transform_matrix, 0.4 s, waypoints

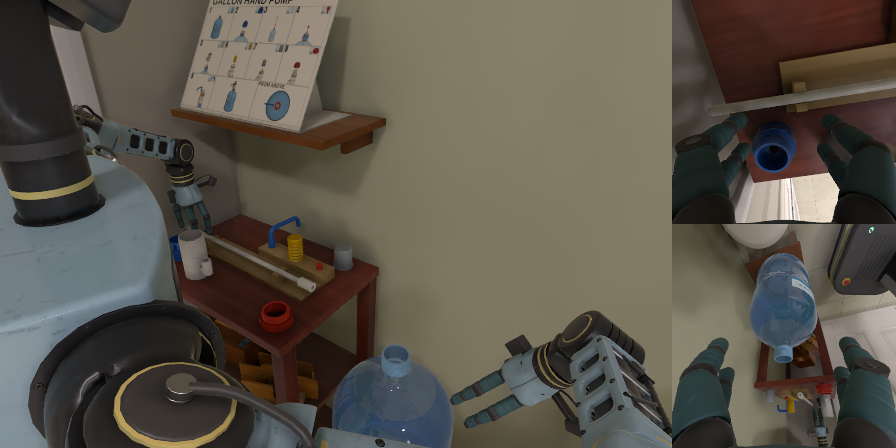R 545 -128 894, -2 54 -84, -100 -3 0, 112, tips 19 -66 131, 19 66 131, -19 66 131, -19 -66 131. L 297 692 903, 5 1 -100, 17 -99 0, 77, tips 19 47 131, 19 -46 131, -19 -46 131, -19 46 131. Base. Camera 79 -408 1453, 47 75 -46, 85 -53 -1
right matrix: 0.025 -0.999 -0.021 0.545 -0.840 -0.033 0.542 -0.128 -0.542 0.004 -0.840 0.894; gripper: 0.112; thumb: 0.019 -0.066 0.131; index: 0.019 0.066 0.131; middle: -0.019 0.066 0.131; ring: -0.019 -0.066 0.131
left matrix: 0.985 0.167 0.050 0.297 0.166 -0.986 0.008 0.692 0.051 0.001 -0.999 0.903; gripper: 0.077; thumb: 0.019 0.047 0.131; index: 0.019 -0.046 0.131; middle: -0.019 -0.046 0.131; ring: -0.019 0.046 0.131
base: 0.000 0.000 0.000

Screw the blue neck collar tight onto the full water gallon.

right matrix: 0.025 -0.999 -0.022 0.545 -0.839 -0.033 0.543 -0.128 -0.544 0.004 -0.839 0.895
left matrix: 0.850 -0.527 -0.006 0.248 -0.527 -0.850 0.004 0.699 -0.008 0.000 -1.000 0.904; index: 0.019 -0.047 0.131; middle: -0.019 -0.047 0.131; ring: -0.019 0.047 0.131
